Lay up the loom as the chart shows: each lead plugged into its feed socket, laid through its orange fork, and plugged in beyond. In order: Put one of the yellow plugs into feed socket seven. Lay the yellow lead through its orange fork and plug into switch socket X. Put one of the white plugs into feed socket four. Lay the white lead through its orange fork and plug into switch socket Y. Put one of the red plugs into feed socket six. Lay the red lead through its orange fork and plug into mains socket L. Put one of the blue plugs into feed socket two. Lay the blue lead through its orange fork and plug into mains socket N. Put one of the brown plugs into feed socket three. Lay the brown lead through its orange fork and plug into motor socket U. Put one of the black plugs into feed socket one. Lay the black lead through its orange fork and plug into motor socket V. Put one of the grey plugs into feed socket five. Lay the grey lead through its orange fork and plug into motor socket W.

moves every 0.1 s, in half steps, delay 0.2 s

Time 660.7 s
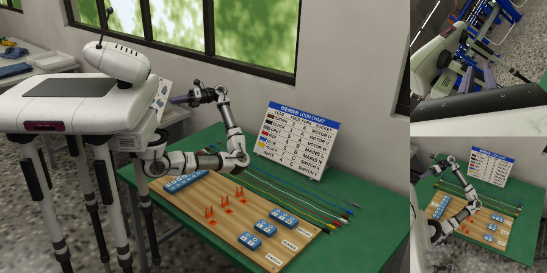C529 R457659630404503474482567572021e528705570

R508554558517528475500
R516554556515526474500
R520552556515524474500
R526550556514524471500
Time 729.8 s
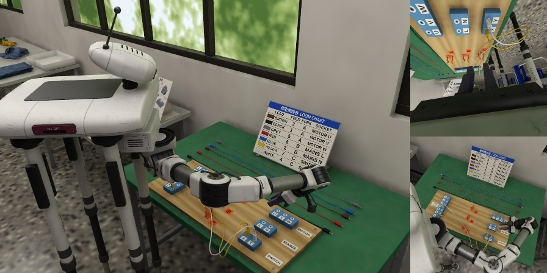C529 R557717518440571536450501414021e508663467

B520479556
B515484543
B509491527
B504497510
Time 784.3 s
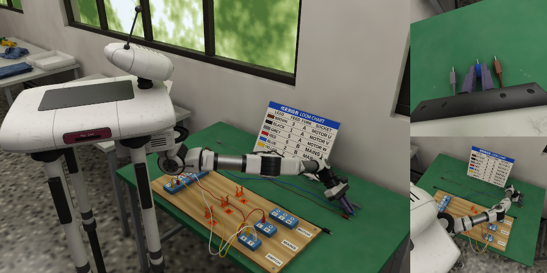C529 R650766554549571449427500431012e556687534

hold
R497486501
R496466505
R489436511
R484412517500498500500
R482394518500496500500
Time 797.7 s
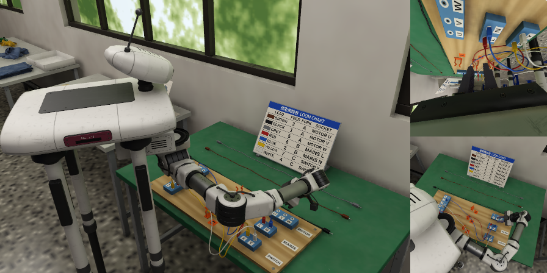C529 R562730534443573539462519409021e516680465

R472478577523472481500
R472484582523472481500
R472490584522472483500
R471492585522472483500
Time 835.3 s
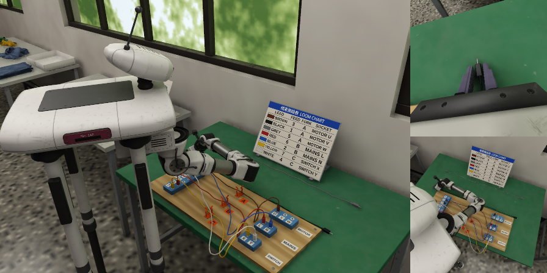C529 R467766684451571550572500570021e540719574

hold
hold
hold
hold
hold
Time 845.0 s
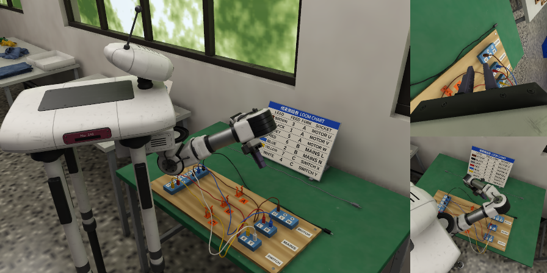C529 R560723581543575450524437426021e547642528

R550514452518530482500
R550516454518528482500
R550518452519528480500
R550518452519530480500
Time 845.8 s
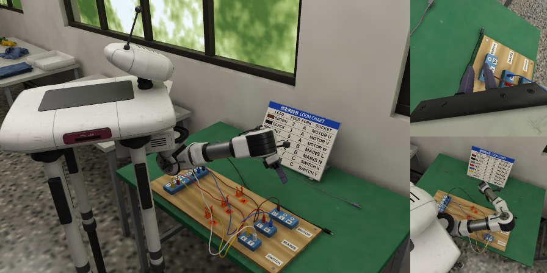C529 R581730561543577452473460412021e544648507

R550516452519530480500
R550518454519528480500
R550518454518528482500
R546522456516524483500
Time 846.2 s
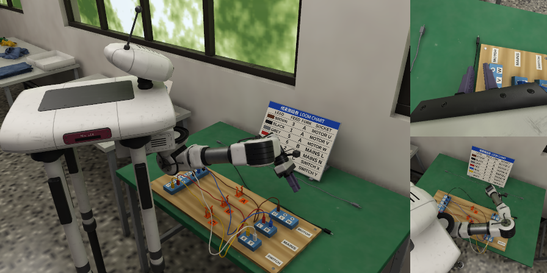C529 R592733551544576453450477416021e541652499

R544530458515522485500
R540538462512516488500
R536546465508512492500
R531552472504508495500
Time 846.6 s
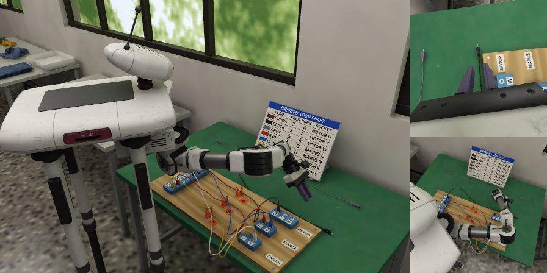C529 R602738542545577454433494426021e540658493

R525554476
R516542483
R511528489
R504514495
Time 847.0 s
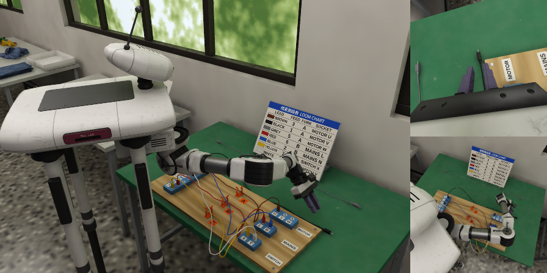C529 R608749536545577454428500430021e540666491

hold
hold
hold
R506504496499498497500
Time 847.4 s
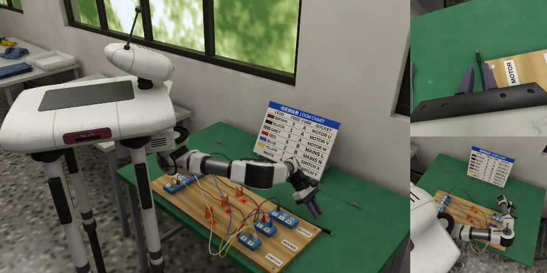C529 R609753534545577454429500430021e541668491

R513512490497494497500
R521522481496490494500
R527532472494486493500
R528536470494486493500
R524536473496488494500
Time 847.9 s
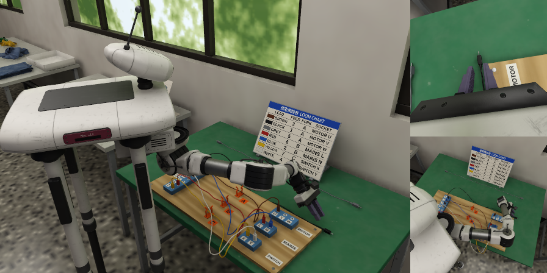C529 R612755532549575454431500427021e540669490

R519532480498492495500
R514530488
R507522494498498499500
R503514497
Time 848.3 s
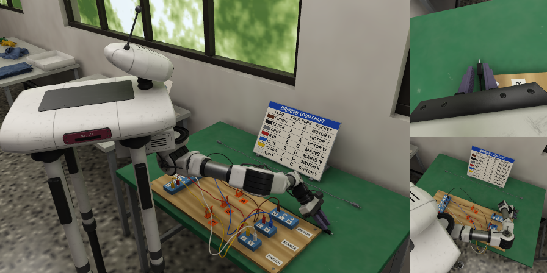C529 R617763527556571457438501422021e540675489

hold
hold
R500500500500500500479
hold
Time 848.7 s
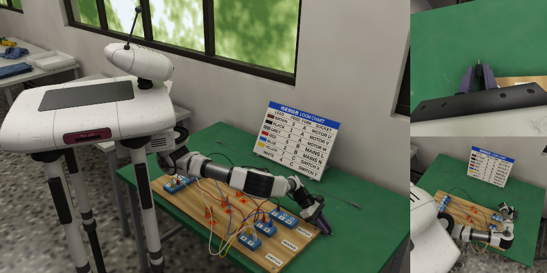C529 R618766526556570456438500421021e540676489

hold
hold
hold
hold
hold
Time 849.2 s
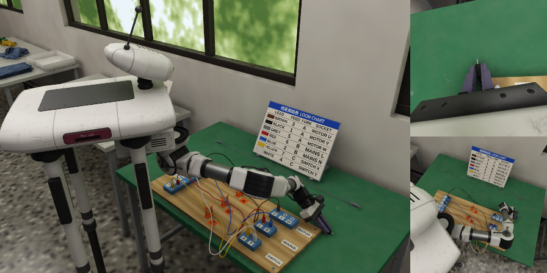C529 R618766526556570456438500421012e540676489

hold
R497486503e498482499
R494470504502500501500
R489444511504498506500
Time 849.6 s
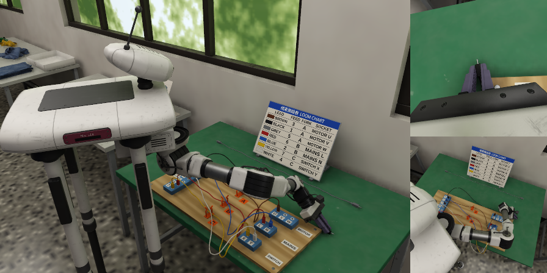C529 R618765526556570456438500421012e540675489

R483422515508498512500
R481404514513498516500
R484398513514498519500
R491394507513498521500
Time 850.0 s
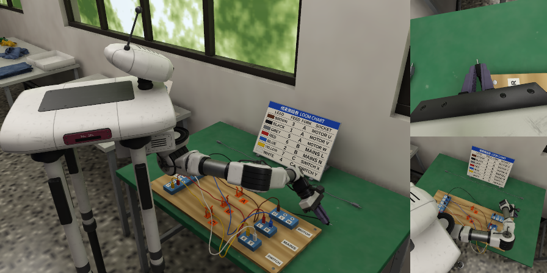C529 R615750529551577461439500420012e536664486

R497394503515498521500
R503392499515496521500
R508392497515496521500e480480485
R509392495513498521500e490492492
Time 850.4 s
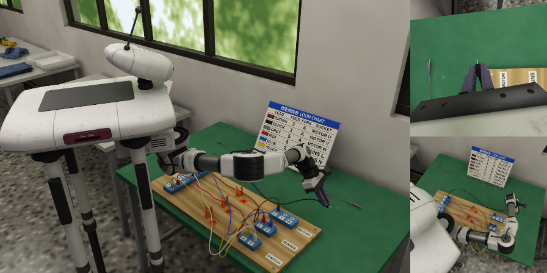C529 R614728530540587471441500419012e530652483

R509394493513498521500e495484502
R509392493513498521500
R509390495514496519500e508486516
R509392495516496520500e518498520
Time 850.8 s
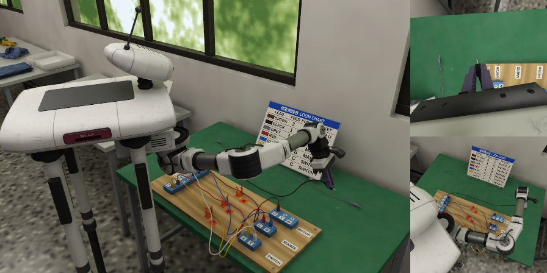C529 R615705528527594481443499418012e529649483

R507396494515498521500e520490530
R504402491513498521500
R500410489510496517500
R494424484509496515500
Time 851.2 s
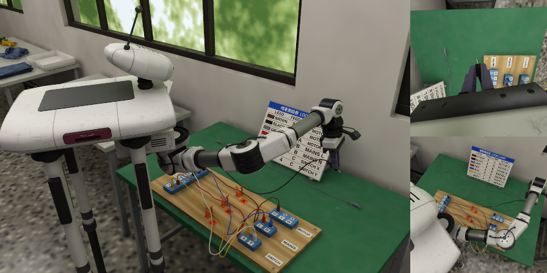C529 R617683527512599492445500417012e532646489

R488438478508496512500
R481454473507494509500
R476468468505492509500
R471482466503494508500e479486483
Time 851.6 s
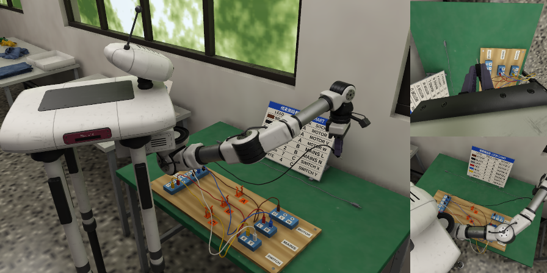C529 R615671524504600498447500415012e533642493

R471494466502494505500
R470506468501494503500
R471512471500494500500
R475512477500496500500
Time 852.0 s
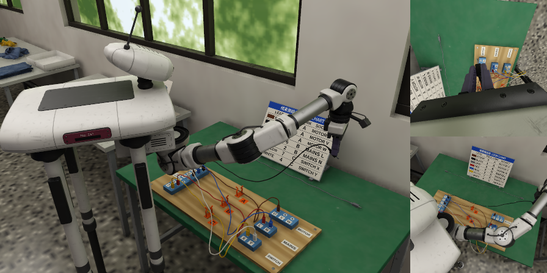C529 R608668516500600500452500412012e528640488

R482508482500496500500
R488504488
R492504492
R497502497
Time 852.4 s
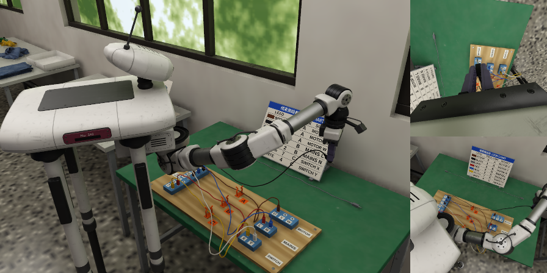C529 R604670512500600500455500411012e523641482

hold
hold
hold
hold
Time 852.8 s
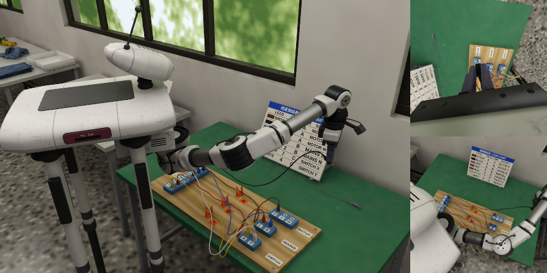C529 R604670511500600500455500411012e523641482

hold
hold
R501504503
R505508504
R507510505
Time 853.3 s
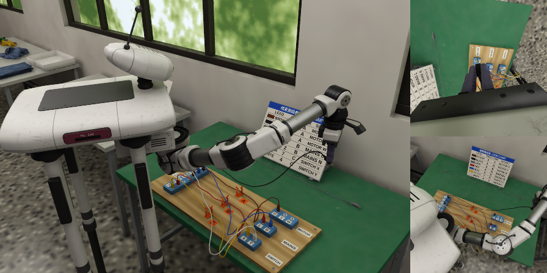C529 R604670511500600500455500411012e523641482

R508510508
R508512508
R506512507
R507512505
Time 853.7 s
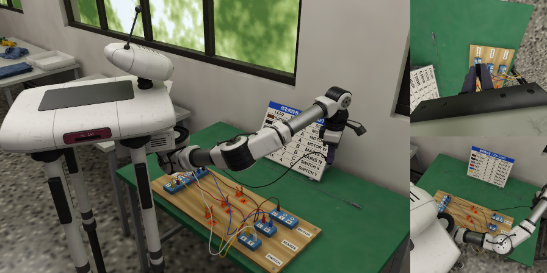C529 R605672512500600500455500411012e524642482

R507510505
R507510505
R505508504
R503506503
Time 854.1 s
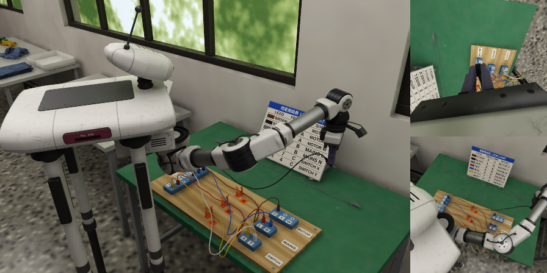C529 R607674514500600500455500411012e526643483

hold
hold
hold
R502500501
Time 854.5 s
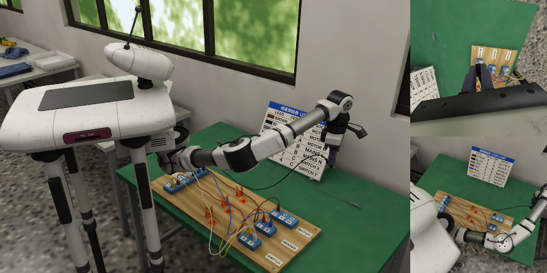C529 R607675514500600500455500411012e526643483

R502502501
R501504503
R501504503
R504502502
R504504502
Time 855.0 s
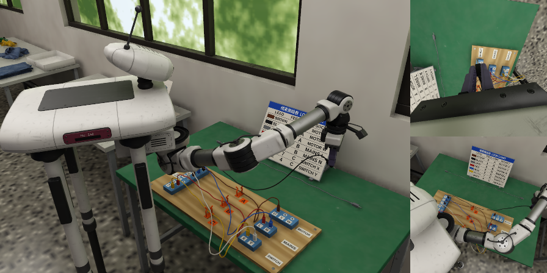C529 R607676515500600500455500411012e526644483

R501504503
R501506503
R502520501
R502538501
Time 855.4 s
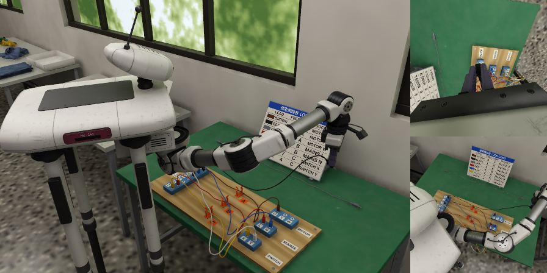C529 R608677515500600500455500411012e527644484

R500556500
R500570500
R497578501502500505500
R491580507506500511500
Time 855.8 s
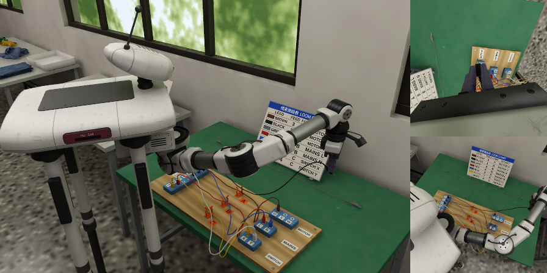C529 R608688515500600500455500411012e526649481

R468564530512498522500
R443544554516498530500
R424524572516500535500e507514503
R417516580518500536500e505500504
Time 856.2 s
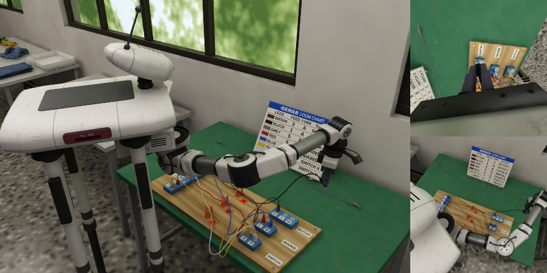C529 R604700519489599506455501411012e528655479

R420516577518500536500e507506505
R427524571518500534500e510522502
R438536561517500533500e509518504
R447544549516500530500e509518504
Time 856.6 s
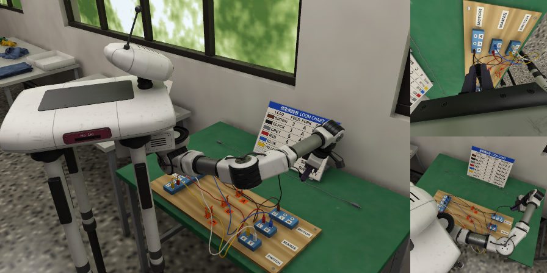C529 R587704535466592517455500411012e529657480

R460556538513500527500
R471568527512500524500
R484580513511500520500
R494588504510500517500
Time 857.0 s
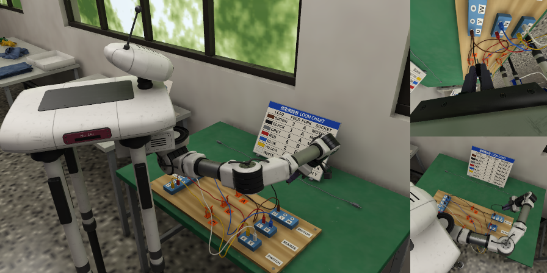C529 R577715545448581526455500410012e531663480

R502590496507500514500
R508588492504500510500
R509578489
R508564490501500503500
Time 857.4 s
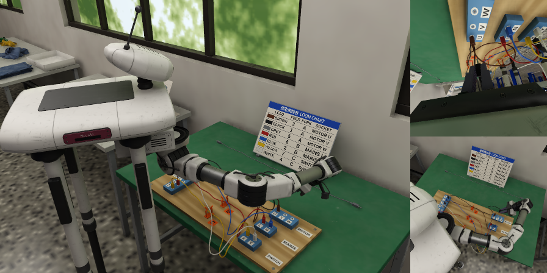C529 R576733545438572531456500410012e534676481

R505546493
R503528497
R503512499
hold
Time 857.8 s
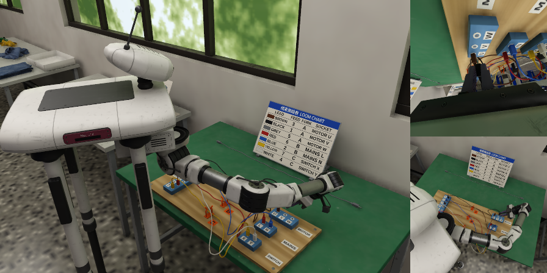C529 R577745544436570532455500410012e536685484

hold
R500500500
hold
hold
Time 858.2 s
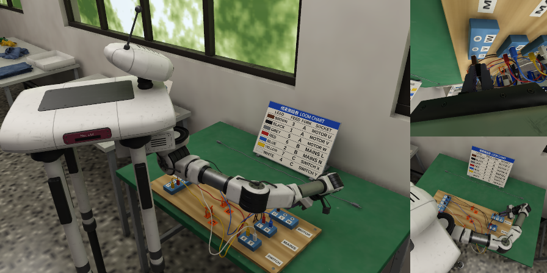C529 R578746544437571531455500410012e536685484

R500508500501500503500
R500516500504500506500
R500524500504500506500
R502528501504500506500
R500528500502500505500
R500526500
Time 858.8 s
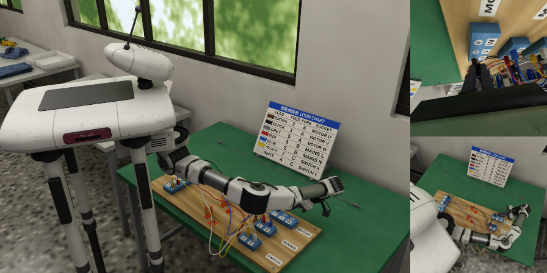C529 R578749544434568533455500411012e537687485

R500526500
R501526498
R501526498
R501524498
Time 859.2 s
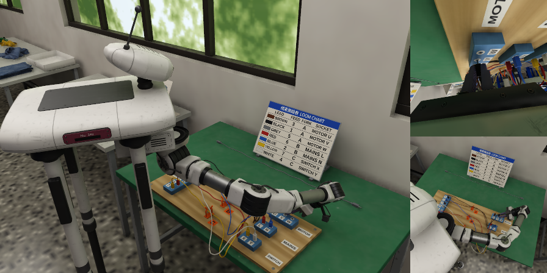C529 R578754544433566534455500410012e538691487

hold
hold
R501508498
R501504498
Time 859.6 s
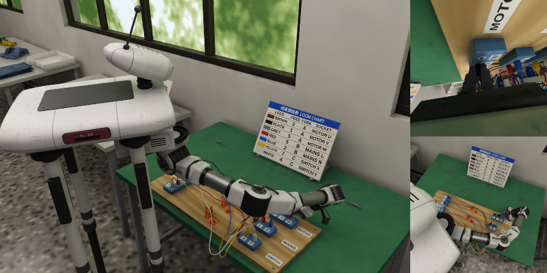C529 R578756544432565534456500410012e538692488

R501500498
R501496498
hold
hold
R501496498500500500510
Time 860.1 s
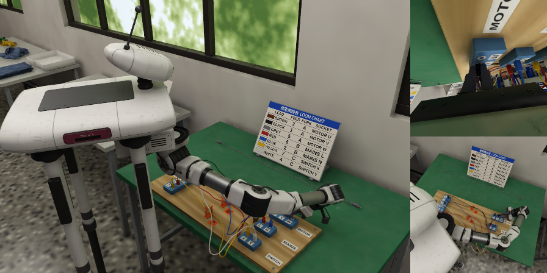C529 R578756544433566534455500411012e538692487

R501496498500500500509
hold
hold
hold
hold
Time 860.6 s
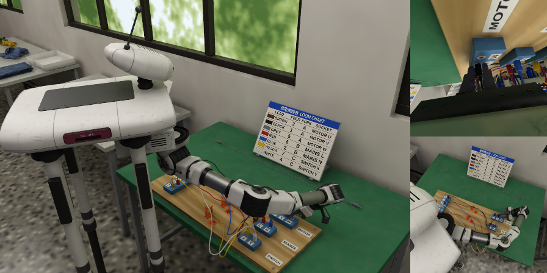C529 R578755544433566534455500411022e538692487

R503496499
R508488497
R514474493
R522458490
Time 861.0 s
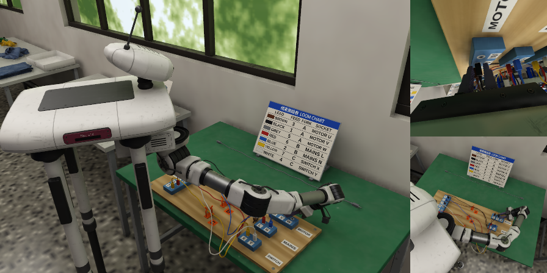C529 R578755544433566534455500411021e538691487

R524440488
R522426490
R516414492e506436502
R510404496e501426503
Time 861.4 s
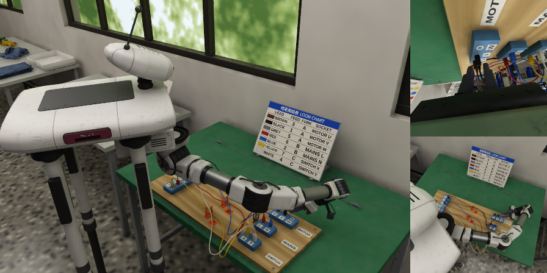C529 R582747542433566534455500411021e539687488

R503402497
R500410500e494442500
R500428500e496440505
R500452500
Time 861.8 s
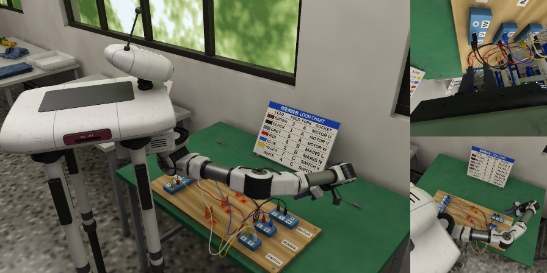C529 R584725540433566533455500411021e539671489

R500476500
hold
hold
hold
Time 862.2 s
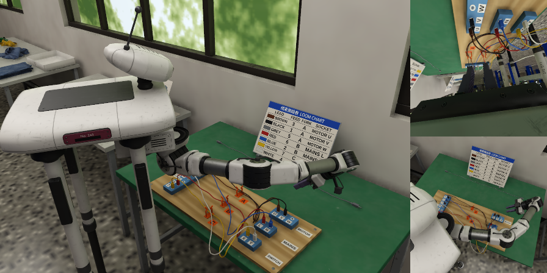C529 R584716540433566533455500411021e539666489

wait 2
B501499505
B503494518
B506487536
B509482549
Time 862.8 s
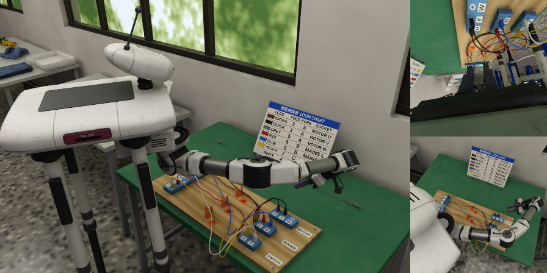C529 R584716541433566533456500410021e539666490

B510481551
B508484542
B505491525
R498498499
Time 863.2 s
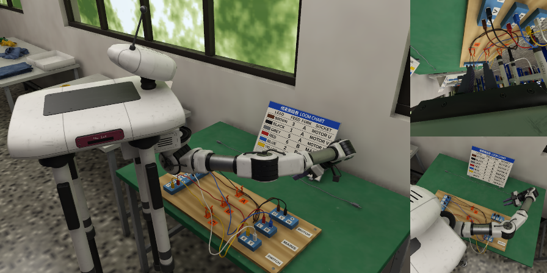C529 R586716557429566525467500406021e548666501

hold
hold
hold
hold
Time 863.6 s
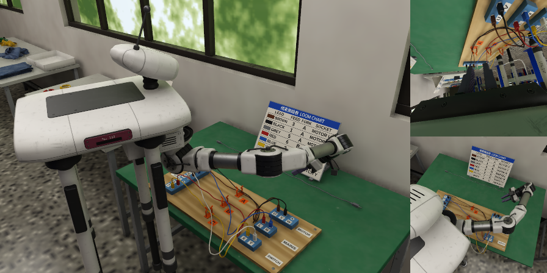C529 R586716563428566522471500404021e550666505

R498500506503498499500
R494500515505494498500
R489502526509490495500
R484502539513486490500
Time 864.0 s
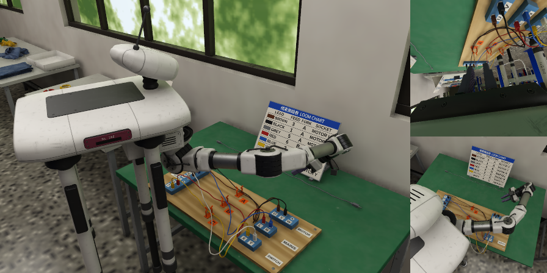C529 R586716564428566522472501404021e550666505

R476502553518480488500
R471502564523476486500
R471504570526474485500
R470504572526474485500
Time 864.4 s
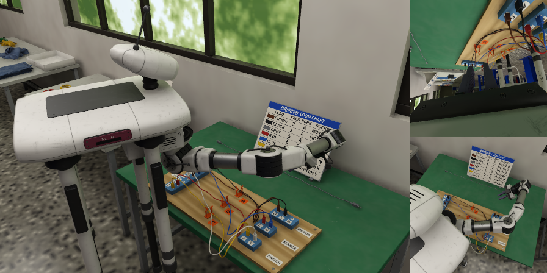C529 R582717573430569520484513402021e551666506

R467504573524472484500
R467502573524472484500
R470502572526474485500
R469502574526474485500
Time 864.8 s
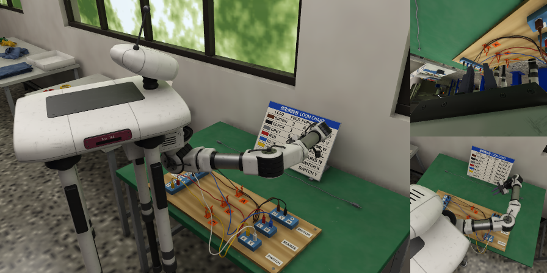C529 R575717588434573520506531405021e552668509

R469504574526472485500
R469502574527472483500
R470504572526474485500
R469504574526474485500
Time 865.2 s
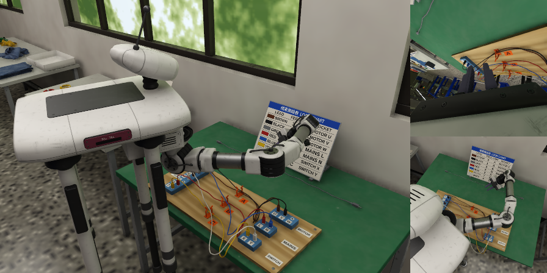C529 R569718603439576521529546416021e555671514

R469506574526474485500
R469506574527474483500
R469506574526474485500
R469508574526472485500
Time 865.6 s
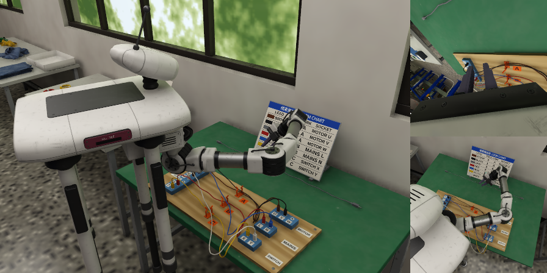C529 R563719618443578524549556433021e557674521

R469508574526472485500
R469510574527474483500
R469512574527474483500
R467512573526474485500
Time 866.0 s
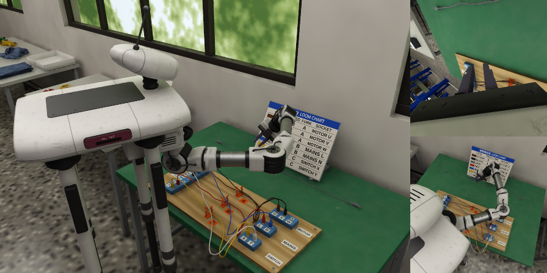C529 R555721636447580529569560459021e559679532

R469512574526474485500
R469514574526474485500
R469516574527474483500
R469516574527474483500
